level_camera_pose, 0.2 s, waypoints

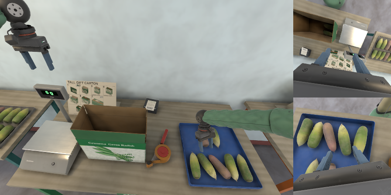R 393 787 398, 19 85 -50, -93 0 -37, 64. L -445 297 510, -1 100 -7, -100 0 5, 70. Base. Camera 915, 2 68 74, 100 -2 0
R598697349519585450407500463064 L389574377499600493400500505070 B500500500

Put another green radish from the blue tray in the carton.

R599703344518585451406500465067
